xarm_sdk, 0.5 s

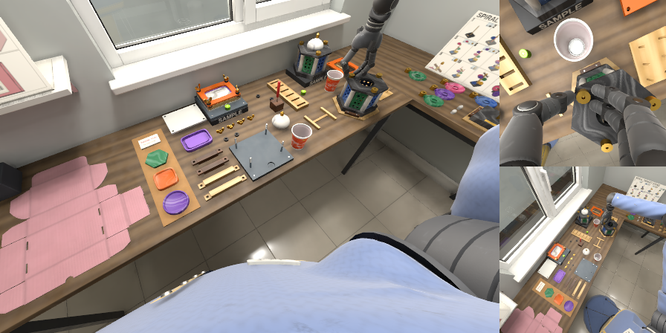R 872 -649 155, 1 0 -100, -13 -99 0, 26, tips 0 -25 176, 15 24 178, -15 23 178. Base. Camera 127 -21 649, 55 -10 -83, -19 -98 0
arm.set_servo_cartesian([872.2, -649.1, 154.6, 179.8, -0.5, -7.2])
arm.set_gripper_position(146)
arm.move_thumb(0.0, -24.9, 176.5)
arm.move_index(15.2, 24.2, 178.1)
arm.move_middle(-15.2, 23.3, 178.2)
base.move(0.0, 0.0, 0.0)

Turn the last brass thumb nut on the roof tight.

arm.set_servo_cartesian([871.9, -647.6, 154.9, 179.4, -0.3, -10.2])
arm.set_gripper_position(66)
arm.move_thumb(0.0, -21.7, 176.6)
arm.move_index(15.2, 14.6, 178.2)
arm.move_middle(-15.2, 13.8, 178.2)
